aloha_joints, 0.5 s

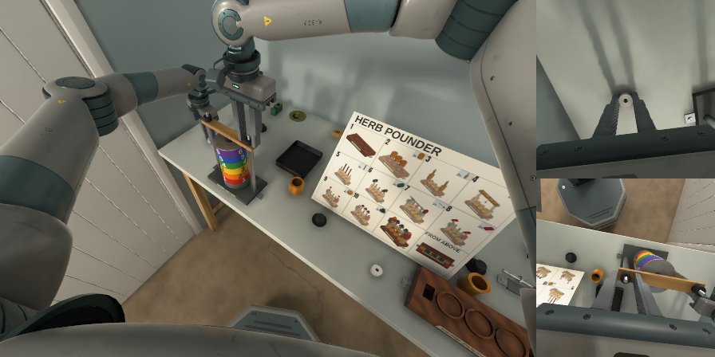R joints 109 1 -100 89 -71 81 -67, 541 120 249, 0 0 -100, 47 89 0, 34. L joints 83 31 -102 53 -85 74 -16, 769 343 16, 0 0 -100, -62 -78 0, 27. Torso joints 707. Base. Head 8 52. Camera 131 13 624, 61 9 -79, 14 -99 0
[1.450, 0.540, -1.783, 0.921, -1.489, 1.286, -0.287, 0.21, 1.896, 0.012, -1.747, 1.561, -1.243, 1.410, -1.165, 0.26, 0.707, 0.000, 0.000, 0.000, 0.141, 0.908]

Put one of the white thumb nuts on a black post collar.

[1.491, 0.555, -1.778, 0.957, -1.484, 1.323, -0.269, 0.17, 1.933, 0.019, -1.714, 1.545, -1.205, 1.453, -1.180, 0.27, 0.707, 0.000, 0.000, 0.000, 0.141, 0.907]
